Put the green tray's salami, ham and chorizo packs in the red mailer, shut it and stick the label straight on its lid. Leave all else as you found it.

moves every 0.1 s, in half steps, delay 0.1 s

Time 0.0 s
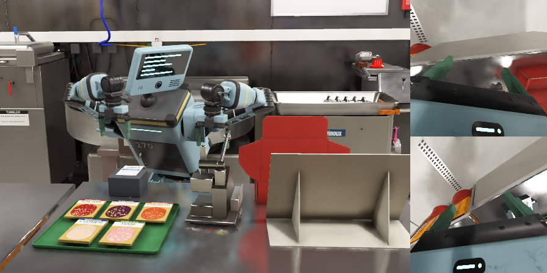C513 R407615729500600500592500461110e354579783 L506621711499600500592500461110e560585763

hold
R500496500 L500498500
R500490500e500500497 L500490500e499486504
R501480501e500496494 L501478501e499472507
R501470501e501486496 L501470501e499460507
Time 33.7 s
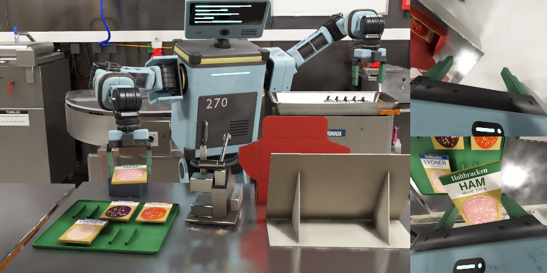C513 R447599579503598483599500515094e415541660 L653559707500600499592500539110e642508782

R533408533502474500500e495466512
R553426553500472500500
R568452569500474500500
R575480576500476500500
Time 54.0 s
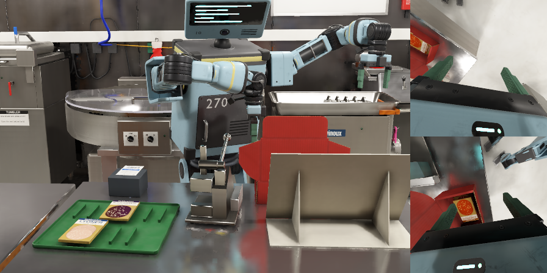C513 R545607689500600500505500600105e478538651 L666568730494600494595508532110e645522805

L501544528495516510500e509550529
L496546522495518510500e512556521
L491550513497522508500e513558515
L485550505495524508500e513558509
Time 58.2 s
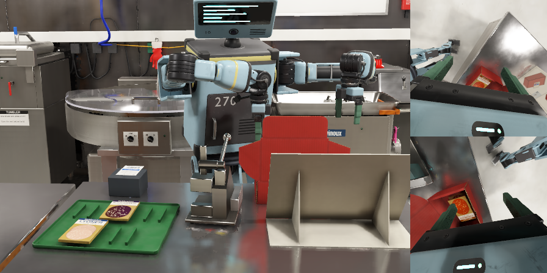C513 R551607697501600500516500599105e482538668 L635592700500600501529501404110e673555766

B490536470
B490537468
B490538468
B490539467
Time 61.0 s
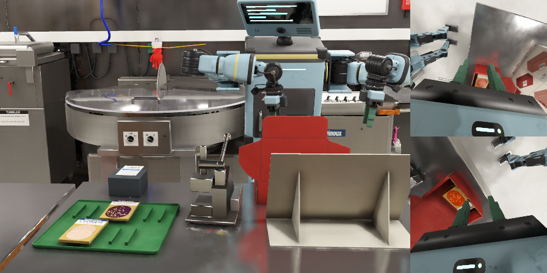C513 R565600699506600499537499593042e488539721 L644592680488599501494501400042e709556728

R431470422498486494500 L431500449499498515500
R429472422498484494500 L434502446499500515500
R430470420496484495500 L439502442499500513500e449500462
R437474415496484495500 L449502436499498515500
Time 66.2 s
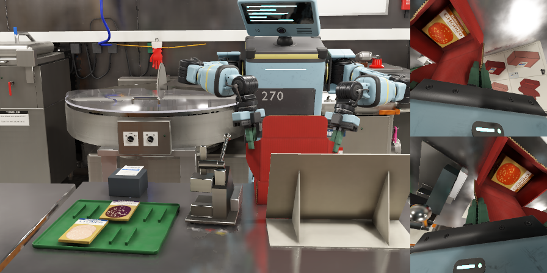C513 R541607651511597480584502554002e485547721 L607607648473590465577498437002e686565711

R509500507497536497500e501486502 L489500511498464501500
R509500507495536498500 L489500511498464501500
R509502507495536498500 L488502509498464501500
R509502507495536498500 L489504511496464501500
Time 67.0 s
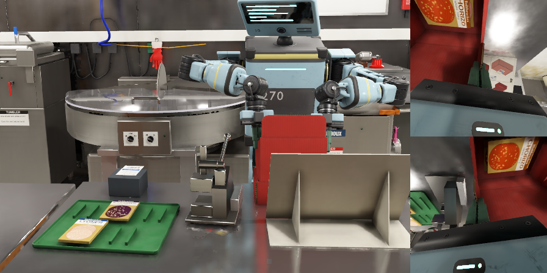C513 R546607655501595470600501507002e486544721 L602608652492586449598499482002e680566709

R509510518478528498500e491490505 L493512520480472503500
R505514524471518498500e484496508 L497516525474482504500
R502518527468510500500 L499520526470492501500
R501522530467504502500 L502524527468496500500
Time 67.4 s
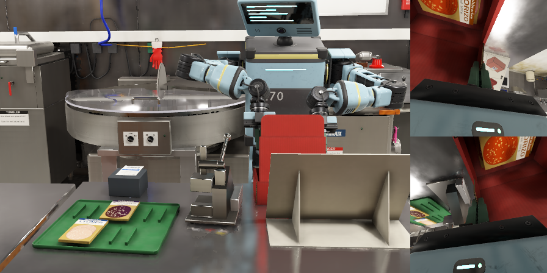C513 R547610660496587450599498490002e483544723 L601611657498573431600501499002e678571709

R501524530465502503500 L502528527466498500500
R500524528463500504500 L504528526463500499500
R501522525467498504500e497524499 L505528524467502498500
R501514515480500503500 L504520516480502499500
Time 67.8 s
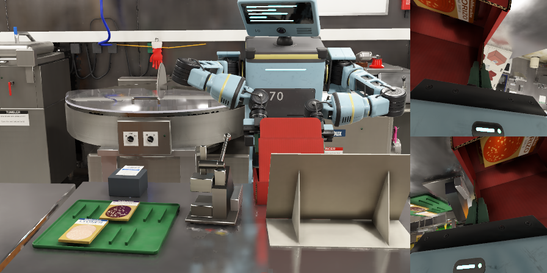C513 R547616666495570429600497491002e480549723 L601616663497552415600502498002e680579711

R502504506494500502520
L501504502
hold
hold
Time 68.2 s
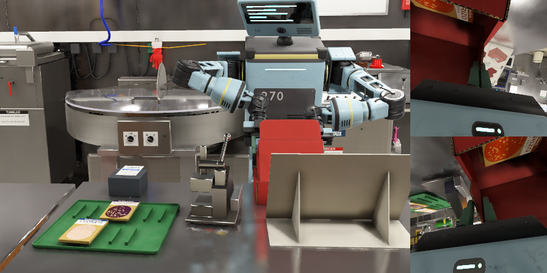C513 R548616667495568427600498491022e481550723 L601617664497550413600502498002e680580712

R501494504 L500504500500500500500
R501474525 L501508502496500500500
R505456552503498501500 L501512504491500499500
R519456572509498501500e501464504 L502514506491500499500e496506501
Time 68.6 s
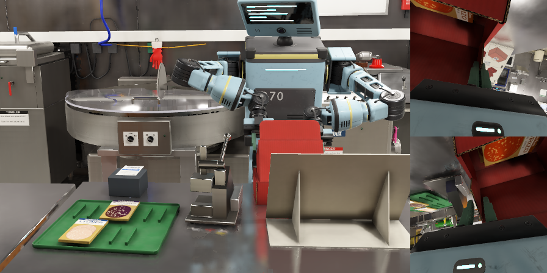C513 R548613670495568427600498491022e480548724 L601618664497547412600502497002e680580712

R536464583517498500500e519462495 L502514506491500499500
R548470586523498500500e532466488 L502514506491500499500
R554470584528500500511e541468484 L502514506491500499500
R564458565530500499500e549462483 L502514506491500499500
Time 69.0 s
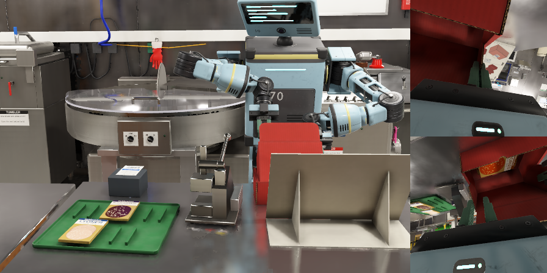C513 R557604690496579438600499492024e485539722 L601620665496538407600502497002e679583712

R572444541532500499500 L502514506491500499500
R575438510532498499500 L502514506491500499500
R575438484530498499500 L500514506491500499500
R572458459529500497500
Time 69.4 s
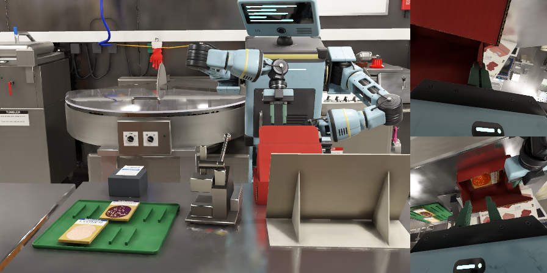C513 R572591693497590457600500493033e497532719 L602622666496529404600501496002e678586713

R571480440529500497500 L501506502
R564506428527498498500
R558522428525498499500
R541538456519500499500
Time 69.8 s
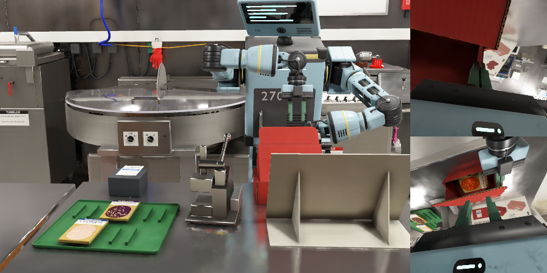C513 R586591680498597478600500493033e513537714 L602622667496528404600501496002e678586713

R527542487510500498500e531524492
R511528502504500499500
R503510501
hold
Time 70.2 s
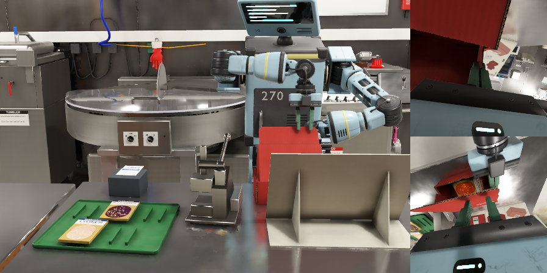C513 R590597678499599483600500493033e518540713 L602622667496528404600501496002e678586714

hold
R500500500
hold
hold
R500498500
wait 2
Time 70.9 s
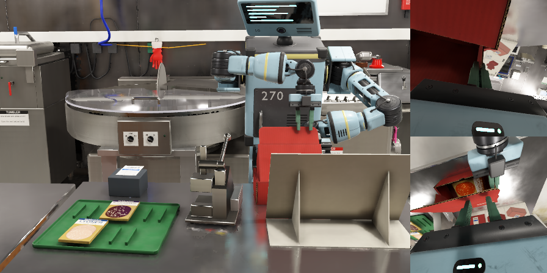C513 R590597678499598483600500493033e517540713 L602622667496528404600501496002e678586714

hold
L501504502503500501520
hold
L500502500502500499500
hold
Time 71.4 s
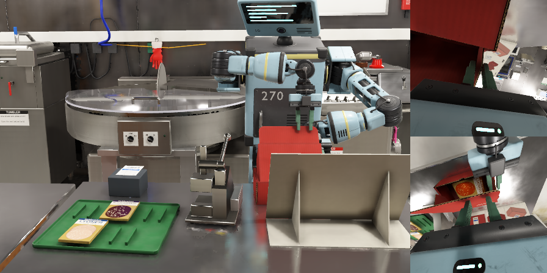C513 R590597678499598483600500493033e517540713 L602623667496529404600502496022e678587714

L500494517
L502484551
L512482558503506503500e524496508
L526490535510516509500e560474517
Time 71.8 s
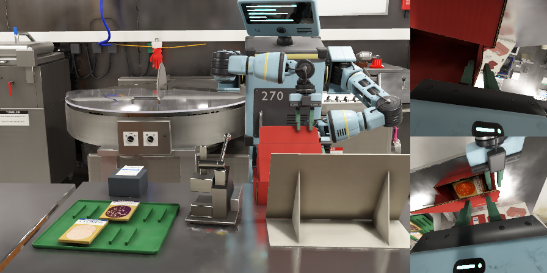C513 R590597678499598483600500493033e517540713 L602621674495530405600501495022e681587715

L540498508516524513500
L546502497518526514500
L545502493520528514500
L540502493518528514500
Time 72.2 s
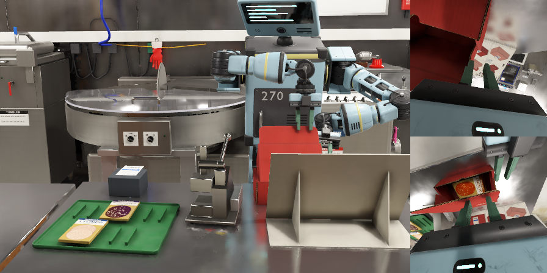C513 R590597678499598483600500493033e517540713 L609620676479538410598510482022e696580721

R498500501 L535500491519528516540
L527502487519528516540
L518500480519528516540e542456535
L511500474520528514540
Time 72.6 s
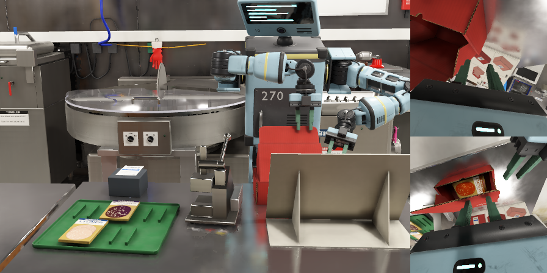C513 R590597678499598483600500493033e517540713 L617621673455547424589526463052e714569734

R500510506 L503498469520530514540
R501524515 L494498464519530516536
R500538522 L487498460519528516500
R500540523 L482496458519528516500
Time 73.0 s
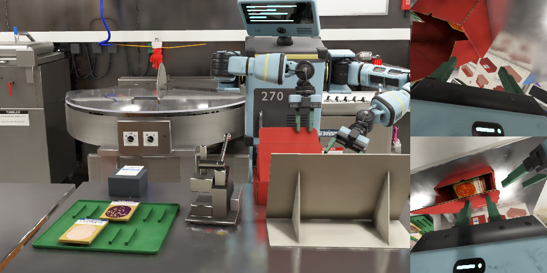C513 R590599680499598483600500493033e517541713 L617621667437551441578539451103e715562734

R500540523 L481494456519528516500
R502542521 L483494455519528516500
R501542519e497514499 L483492455517528515500e432464445
R501544519e499514498 L483494457518528514500e434492451
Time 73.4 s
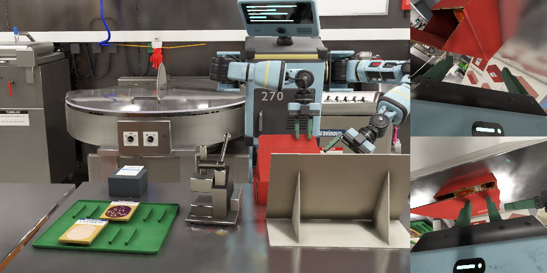C513 R590609685499598483600500493033e516546712 L614620657420549465559557442110e700549720

R500542517 L484496459518528514500e437516454
R502544516 L484496459518528514500e434536457
R501542513 L487494460518526512500e434548461
R502536510 L488494464515524511500e431554467
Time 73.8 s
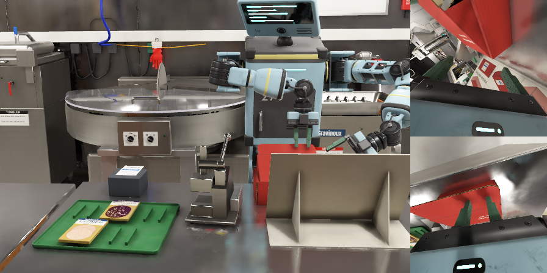C513 R590617688499598483600500493033e516549712 L610619649411544487543568441110e690552713

R500536511 L490502469515522511500e428564470
R500522506 L495498481509514507500e452544482
L499496492e483516496
Le498500501
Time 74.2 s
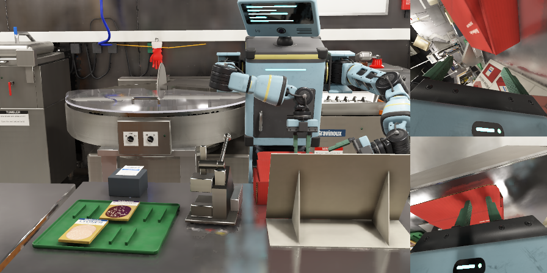C513 R591624690499598483600500493033e516552711 L608618642408538506528577443110e676563707

hold
hold
R492532512500496500500 L468512501500498500500
R485560523500492500500 L439522504e481520496
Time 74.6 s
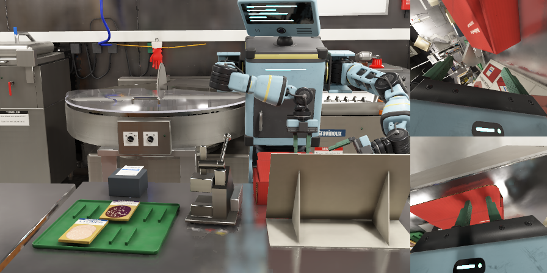C513 R591624690499598482600500494033e516554712 L608618642408538505529577443110e675564707

R486566518 L423530506500498500500e473526496
R493552503500498500500 L427526505500496500500e470518494
R498542490 L441522508e472512494
R499538485 L454520509
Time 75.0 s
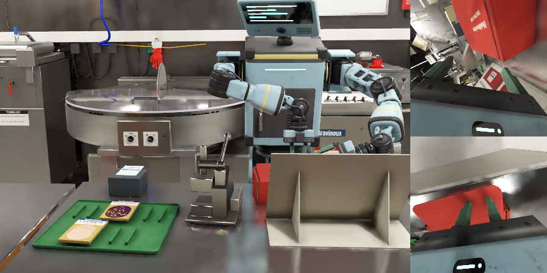C513 R588636693500598482600500497033e515560712 L592623644408538503529577443110e669568705

R498528490 L462518508
R499512496 L468514506
R498488507 L482506503
R499470520
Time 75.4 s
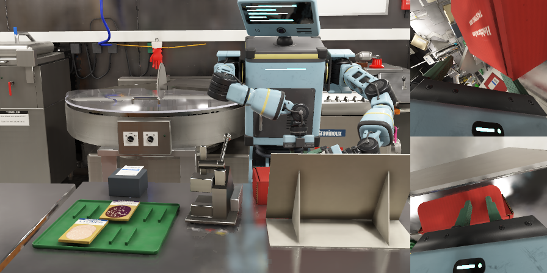C513 R588639692500598482600500497033e515561712 L585627646408538503530577443110e666570705

R501472536
R502490551e500488500
R502506555e502496499
R501516547e504506500
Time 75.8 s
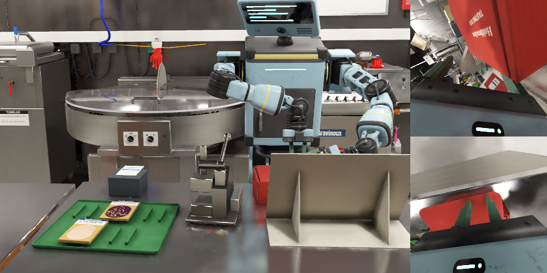C513 R589635700499598482600500497033e515558712 L584627646407538503530577443110e666570705

R501532525e504518500
R501542502
R500534483
R499512470
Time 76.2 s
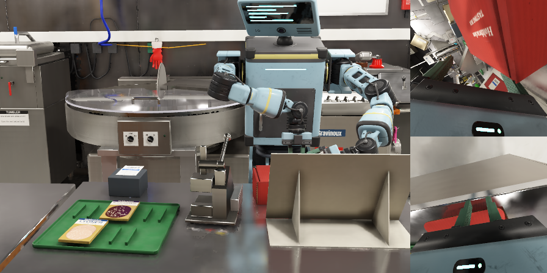C513 R589642704499598482600500497033e516563712 L584627646407538503530577443110e666570705

R498492467
R498482467
R500476466
R499476464502500499500
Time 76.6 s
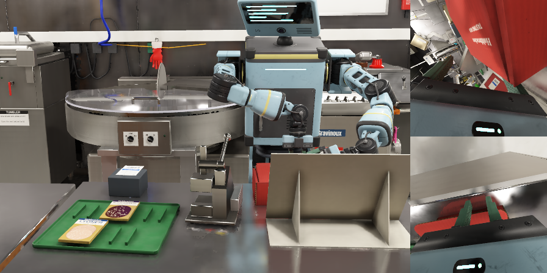C513 R589640699499598483600500497033e515562712 L584626645408538503530577443110e666570705

R497476460
R497476458502500499500
R499472458e502482499
R499470458503502501500e506480498
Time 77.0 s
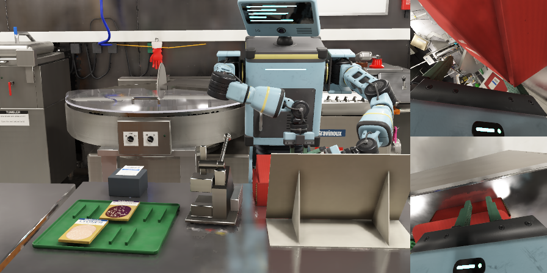C513 R588635691500599485600500498033e515559712 L585626645408538502530576443110e666570705

R499478460503502501500e506490500
R498490462502500499500e506500500
R498498467502500499500e506502500
R498500473
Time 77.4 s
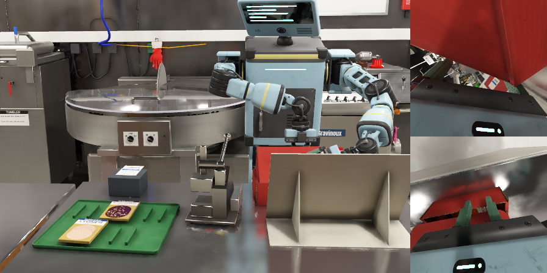C513 R588631684500599487600500498033e516557712 L585626645408538502530576443110e666570705

R500500483
hold
R499500498500500500500
hold
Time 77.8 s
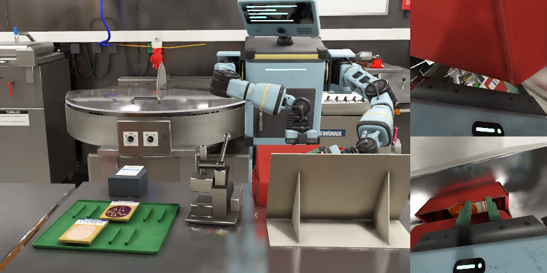C513 R588631680500599488600500498033e517558711 L585626645408538502530576443110e666570705

hold
R499500492
R499500485
R498500484500498500500
R499500485 L500502504498502501500
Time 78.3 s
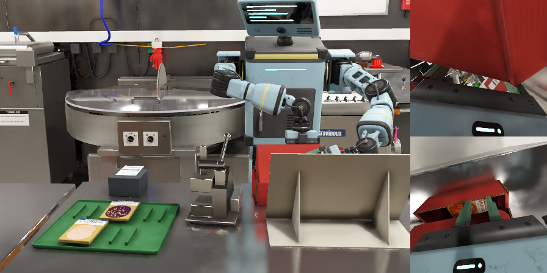C513 R588631678500599488600500498033e517558711 L585626645408538502530576443110e666570705

R498500490 L499504509487506501500
L502510516475512501500
L504516522466516500500
L506526528464518497500
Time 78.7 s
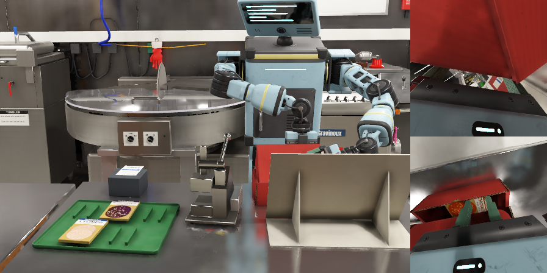C513 R588632678500599488600500499033e518559711 L585625646407536501526570433110e668570705

L506534532462520495500
R498488490 L505542535463520493500
R503478518498500501500 L503524518474514495500
R501464542494500500500 L503520514484510493500
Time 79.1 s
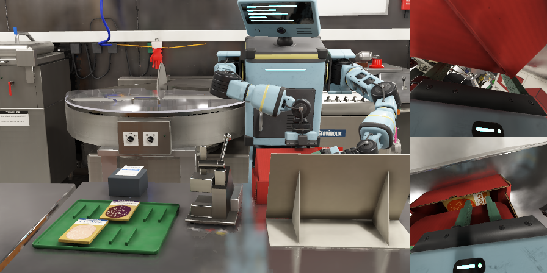C513 R588631680499599487600501499033e517558711 L586628649406535502518552417110e672572707

R495450564493500498500e472458504 L503520514481510495500
R485438572493500498500 L504516511473512496500
R451450551492492507500 L506516510469514497500
R415472520491482514500 L505518509470512499500
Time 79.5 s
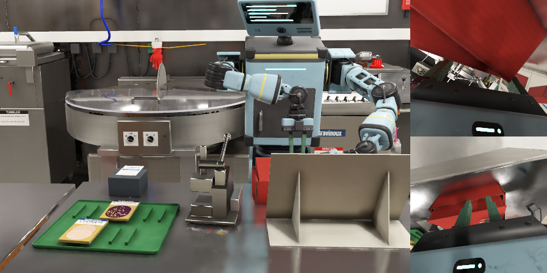C513 R583620692498598481600502502033e509549713 L586631652407537503512538408110e673573708

R392482499489476517500 L505516507468512500500
R388488492490476519500e420470527 L505516507470512499500
R389490489490476519500e422470532 L505514507476510499500
R392490486492478518500e422478537 L505510502485506499500
